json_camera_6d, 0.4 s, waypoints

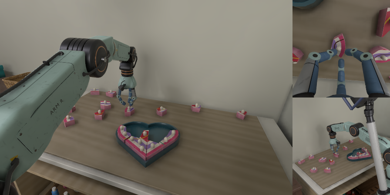R -97 25 885, -2 91 41, -74 -29 60, 25, tips 0 -21 147, 17 10 147, -18 10 146. Base. Camera 452, 2 -92 -40
{"arm": {"position": [-0.097, 0.025, 0.885], "rotation": [-0.670, 0.296, -0.681, -0.742, -0.292, 0.604], "gripper": 0.025, "thumb": [0.000, -0.021, 0.147], "index": [0.017, 0.010, 0.147], "middle": [-0.018, 0.010, 0.146]}, "base": [0.000, 0.000, 0.000]}

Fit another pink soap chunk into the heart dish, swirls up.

{"arm": {"position": [-0.092, 0.029, 0.876], "rotation": [-0.674, 0.285, -0.681, -0.738, -0.283, 0.612], "gripper": 0.025, "thumb": [0.000, -0.021, 0.146], "index": [0.018, 0.010, 0.147], "middle": [-0.017, 0.010, 0.146]}, "base": [0.000, 0.000, 0.000]}
